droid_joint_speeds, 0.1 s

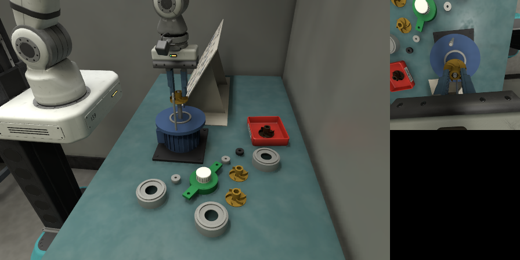R joints 3 13 131 0 36 -93, 434 -19 187, 0 0 -100, -100 -1 0, 22. Torso joints 496. Base. Camera 581 -628 491, -14 81 -57, 99 15 -3

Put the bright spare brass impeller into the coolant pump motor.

[0.00, 0.30, 0.11, -0.01, -0.41, 0.01, 1.00, 0.000, 0.000, 0.000, 0.00]
